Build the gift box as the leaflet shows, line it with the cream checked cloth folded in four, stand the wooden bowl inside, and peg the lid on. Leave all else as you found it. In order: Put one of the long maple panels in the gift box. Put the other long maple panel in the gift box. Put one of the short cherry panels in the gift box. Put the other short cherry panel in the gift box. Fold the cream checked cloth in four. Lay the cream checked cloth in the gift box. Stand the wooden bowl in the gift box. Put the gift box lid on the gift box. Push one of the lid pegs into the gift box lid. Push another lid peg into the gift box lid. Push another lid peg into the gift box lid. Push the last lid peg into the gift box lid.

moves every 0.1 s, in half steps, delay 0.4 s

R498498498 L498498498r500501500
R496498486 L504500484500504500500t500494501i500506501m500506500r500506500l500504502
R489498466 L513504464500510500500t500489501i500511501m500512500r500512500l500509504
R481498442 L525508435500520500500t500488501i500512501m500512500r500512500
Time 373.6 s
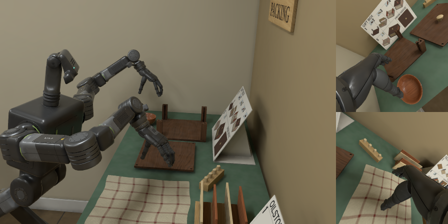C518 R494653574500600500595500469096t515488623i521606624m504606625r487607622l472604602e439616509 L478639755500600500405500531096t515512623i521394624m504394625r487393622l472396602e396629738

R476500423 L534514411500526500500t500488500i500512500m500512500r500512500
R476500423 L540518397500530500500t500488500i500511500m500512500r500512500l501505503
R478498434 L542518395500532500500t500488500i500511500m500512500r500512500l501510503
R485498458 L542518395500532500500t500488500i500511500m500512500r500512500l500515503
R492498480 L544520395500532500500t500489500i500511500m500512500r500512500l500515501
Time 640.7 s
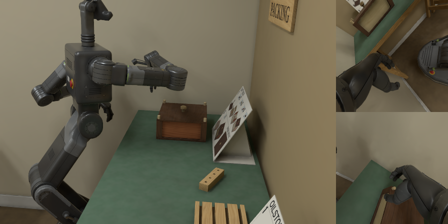C518 R480634767500600503513497599050t515514625i524579625m506579626r491540566l479539560e513597671 L407692789500600500406500535051t515486625i524421626m506420626r490459566l478461559e331645748

hold
hold
hold
hold
hold
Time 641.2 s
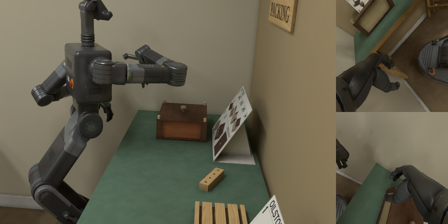C518 R470628763500600502513498599050t515514625i524579625m506579626r491540566l479539560e513592672 L407692789500600500406500535051t515486625i524421626m506420626r490459566l478461559e331645748

hold
hold
hold
hold
hold
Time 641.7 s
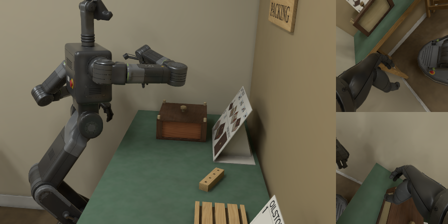C518 R471628763500600502513498599050t515514625i524579625m506579626r491540566l479539560e513592673 L407691789500600500406500535051t515486625i524421626m506420626r490459566l478461559e331645748

hold
hold
hold
hold
hold
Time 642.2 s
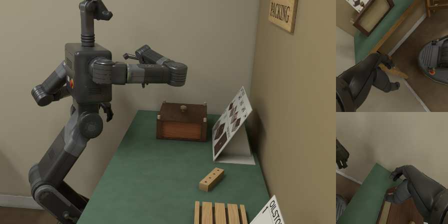C518 R471628763500600502513498599050t515514625i524579625m506579626r491540566l479539560e513592673 L407691789500600500406500535051t515486625i524421626m506420626r490459566l478461559e331645748

done
